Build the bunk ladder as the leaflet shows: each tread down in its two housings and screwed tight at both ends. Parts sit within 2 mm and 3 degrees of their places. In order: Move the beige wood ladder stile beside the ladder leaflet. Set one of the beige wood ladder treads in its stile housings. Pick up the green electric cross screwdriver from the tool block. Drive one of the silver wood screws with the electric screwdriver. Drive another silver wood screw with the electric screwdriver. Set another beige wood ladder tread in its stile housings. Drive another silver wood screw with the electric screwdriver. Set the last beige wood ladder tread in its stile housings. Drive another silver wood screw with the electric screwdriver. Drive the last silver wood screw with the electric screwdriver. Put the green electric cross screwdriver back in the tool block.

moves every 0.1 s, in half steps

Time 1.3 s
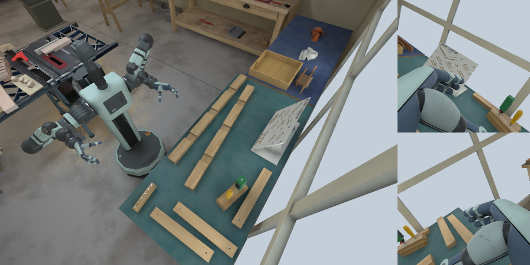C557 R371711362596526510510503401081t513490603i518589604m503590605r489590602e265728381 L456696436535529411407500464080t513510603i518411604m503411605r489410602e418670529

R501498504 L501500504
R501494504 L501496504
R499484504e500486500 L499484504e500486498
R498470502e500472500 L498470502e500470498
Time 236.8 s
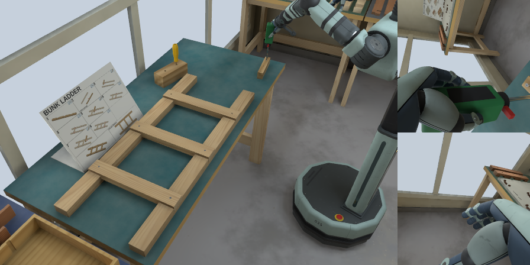C543 R698719757457589482460499592078t512494604i518584605m503584606r490585603e778677695 L594726691456588519472506404036t512480605i521431606m504431607r488407601e613647599

L502492498
L500488498
L500482496
L500476496
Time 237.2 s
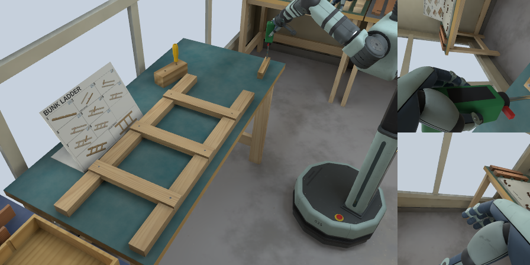C543 R698719757457589482460499592078t512494604i518584605m503584606r490585603e778677695 L594724691456588519472506404036t512480605i521431606m504431607r488407601e613646599

L500466496e500492494
L500456496
L498438492
L496424482500498500500
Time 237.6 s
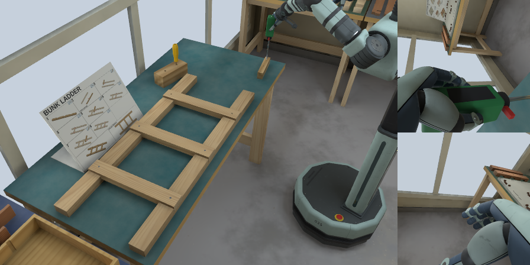C543 R698719757457589482460499592078t512494604i518584605m503584606r490585603e778677695 L594714691456588519472507404036t512480605i521431606m504431607r488407601e614642596

L480440450500490500500
L465468416500482500500
L455486396500480500500
L453486394500480500500e479476424
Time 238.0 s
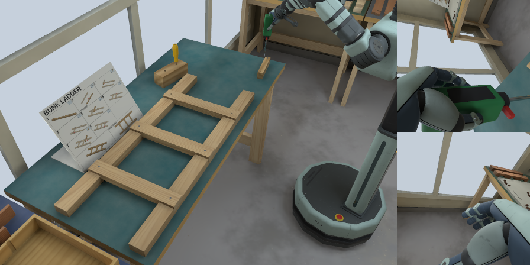C543 R698719757457589482460499592078t512494604i518584605m503584606r490585603e778677695 L587708674454588514483507402036t512480605i521431606m504431607r488407601e612634584

L453488394500478500500e481482424
L455488396500478500500e487484424
L457488396498478500500e491488424
L455486394498478500500e495490422
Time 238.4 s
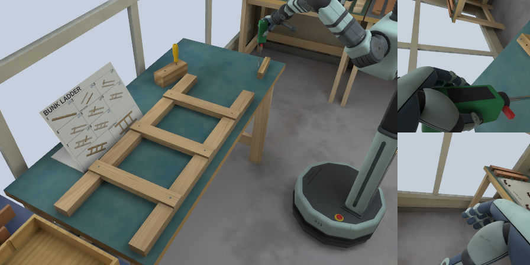C543 R698719757457589482460499592078t512494604i518584605m503584606r490585603e778677695 L577706652453588506499506400036t512480605i521431606m504431607r488407601e609630566

L453488394500478500500
L453490394500480500500
L455490394498480500500
L455492396498478502500
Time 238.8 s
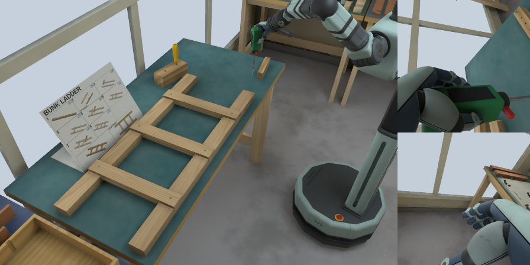C543 R698719757457589482460499592078t512494604i518584605m503584606r490585603e778677695 L567704630453588498514506401036t512480605i521431606m504431607r488407601e609629549

L455494396500478502500
L453496394500478500500e503522422
L453498392500478500500
L453498394500478500500
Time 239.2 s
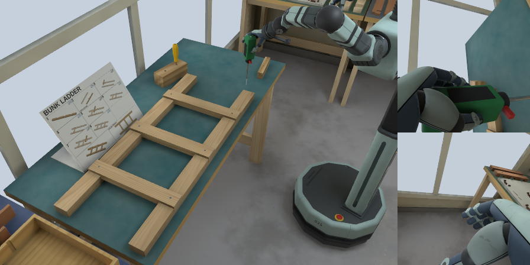C543 R698719757457589482460499592078t512494604i518584605m503584606r490585603e778676695 L557705608454588491530506405036t512480605i521431606m504431607r488407601e610633531

L453498394498478500500
L455496398498480500500e505556426
L459496404500480502500e485610418
L463498414500482502500e480628430
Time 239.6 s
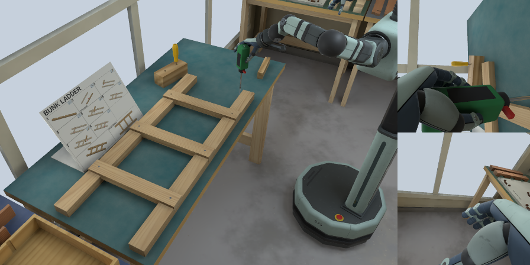C543 R698719757457589482460499592078t512494604i518584605m503584606r490585603e778676695 L548705588455588485543506410036t512480605i521431606m504431607r488407601e610647515

L461500410500482500500e486622450
L459500404498480500500e496608464
L467510418498482500500e500586478
L482534450
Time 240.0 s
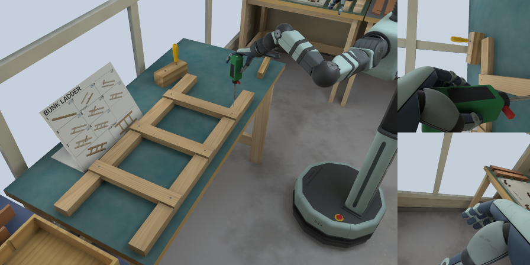C543 R697719757457589482460499592078t512494604i518584605m503584606r490585603e778677695 L540708570458589479553505416036t512480605i521431606m504431607r488407601e609671506

L496540482498496502500
L502524496
hold
hold
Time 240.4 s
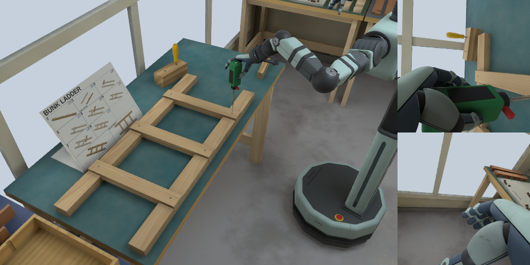C543 R697719757457589482460499592078t512494604i518584605m503584606r490585603e778677695 L540713569458588478554505416036t512480605i521431606m504431607r488407601e609676505

hold
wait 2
L504496500
hold
hold
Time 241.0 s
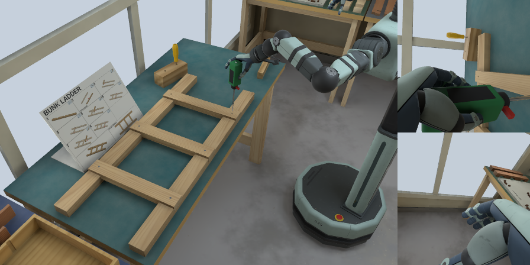C543 R697719757457589482460499592078t512494604i518584605m503584606r490585603e778677695 L540713570458588478554505416036t512480605i521431606m504431607r488407601e609676505

hold
L506500498504500502500
L510504498506500504500
L508508496
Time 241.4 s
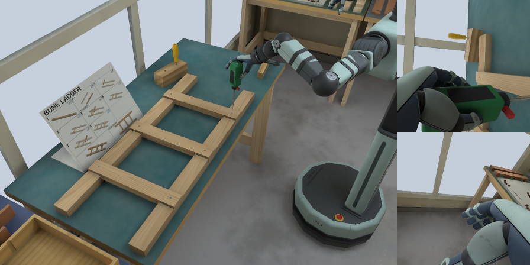C543 R697719757457589482460499592078t512494604i518584605m503584606r490585603e778677695 L541714570457588481554508416036t512480605i521431606m504431607r488407601e610680504

L506508498502500502500e504506494
L504508498e502496496
L504508500
L502504500
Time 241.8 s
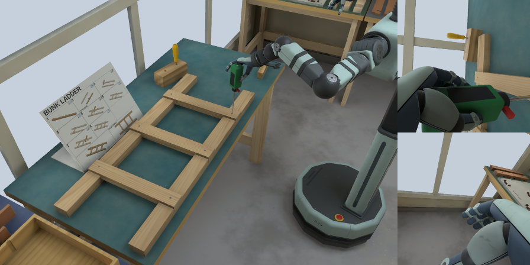C543 R697719757457589482460499592078t512494604i518584605m503584606r490585603e778677695 L541716569456588481554509416036t512480605i521431606m504431607r488407601e611681503

L502498500
hold
hold
L502498498
L502500498
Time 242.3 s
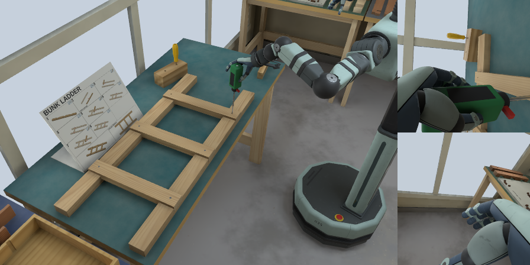C543 R697719757457589482460499592078t512494604i518584605m503584606r490585603e778677695 L541716569456588481554509416036t512480605i521431606m504431607r488407601e611681503

L502506498
L502510500
hold
hold
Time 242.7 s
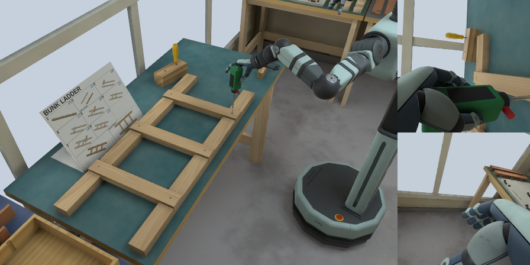C543 R697719757457589482460499592078t512494604i518584605m503584606r490585603e778677695 L541718570456588481554509416036t512480605i521431606m504431607r488407601e611682503

hold
L502508498
L502520498
L504526498
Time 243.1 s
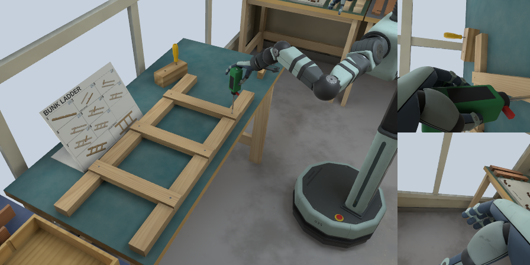C543 R698719757457589482460499592078t512494604i518584605m503584606r490585603e778677695 L541721569456588481554508416036t512480605i521431606m504431607r488407601e612683503

L504522498
L502516498
L502512498e502500496
L502508500e500494498
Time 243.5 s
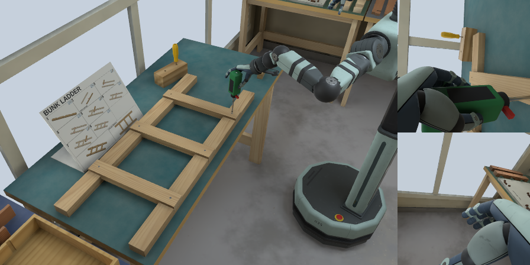C543 R697719757457589482460499592078t512494604i518584605m503584606r490585603e778676695 L541725569456588481554509416036t511480605i521431606m504431607r488407601e612685502

L502506500e498488502
L500506502498500498500e494488504
L496506502498500496500e488480508
L494506502498500496500
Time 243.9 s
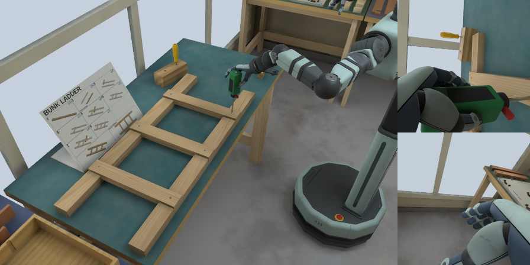C543 R698719757457589482460499592078t512494604i518584605m503584606r490585603e778676695 L540725570457588480554508416036t511480605i521432606m503431607r488406601e611682503

L496506502496500496500
Lt506463484
hold
hold
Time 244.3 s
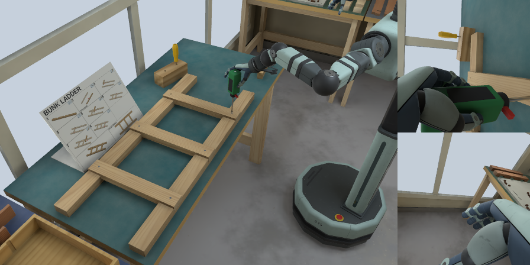C543 R698719757457589482460499592078t512494604i518584605m503584606r490585603e778676695 L540725571458588479555506416036t512480605i521431606m503431607r488406601e610679504

Lt504463484
hold
Lt503463484
hold
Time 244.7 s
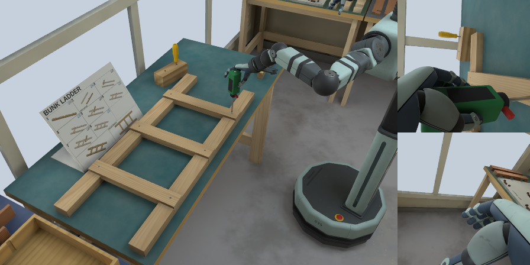C543 R698719757457589482460499592078t512494604i518584605m503584606r490585603e778676695 L540725571458588479555506416036t511480605i521432606m503431607r488406601e610679504

L500508496
L500510496
L502512496
L502514496
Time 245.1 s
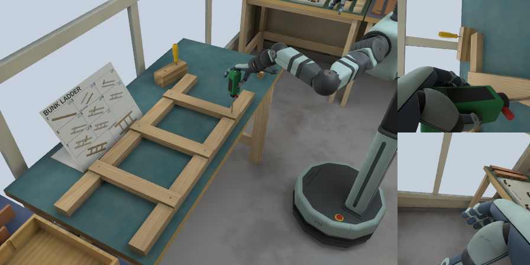C543 R698719757457588482460499592078t512494604i518584605m503584606r490585603e778676695 L540725571458588479555506416036t511480605i521432606m503431607r488406600e610679504

L500516494
L500518494500502498500t506463484
hold
hold
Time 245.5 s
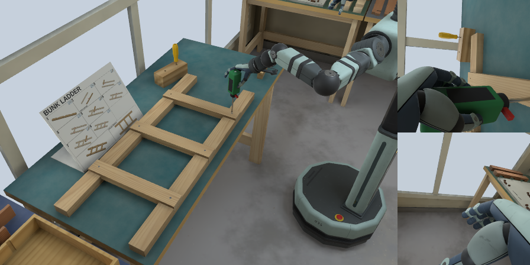C543 R698719757457588482460499592078t512494604i518584605m503584606r490585603e777676695 L540725571457588479554506416036t511480605i521432606m503432606r488406600e610679504

L498518494
hold
L500518492t505463484
hold
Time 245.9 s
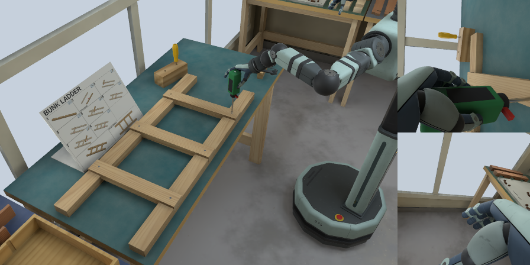C543 R698719757457588482460499592078t512494604i518584605m503584606r490585603e777676695 L540726571457588479554506416036t511480605i521432606m503432606r488406600e610679504

hold
hold
hold
L500516494
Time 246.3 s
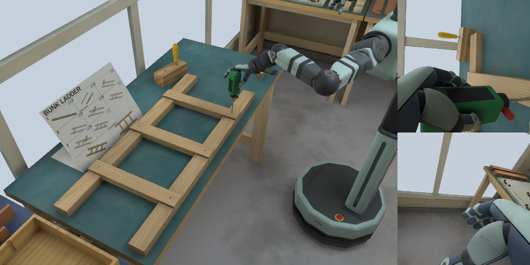C543 R698719757457588482460499592078t512494604i518584605m503584606r490585603e777676695 L540726571458588479554506416036t511480605i521432606m503432606r488406600e610679504

hold
L500516494
hold
L500516494
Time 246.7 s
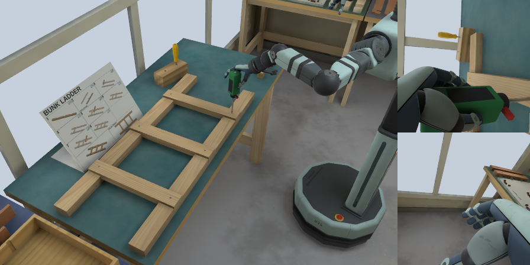C543 R698719757457588482460499592078t512494604i518584605m503584606r490585603e777676695 L540726571458588479554506416036t511480605i521432606m503432606r488406600e610679504

hold
L500516494
hold
hold
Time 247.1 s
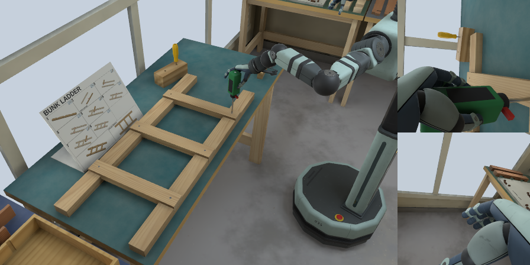C543 R698719757457588482460499592078t512494604i518584605m503584606r490585603e777676695 L540726571458588479554506416036t511480605i521432606m503432606r488406600e610679504

L500516494
hold
hold
hold
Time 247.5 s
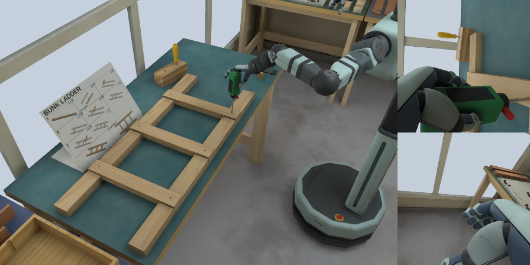C543 R698719757457588482460499592078t512494604i518584605m503584606r490585603e777676695 L540726571458588479554506416036t511480605i521432606m503432606r488406600e610679504

L500516494
hold
hold
hold
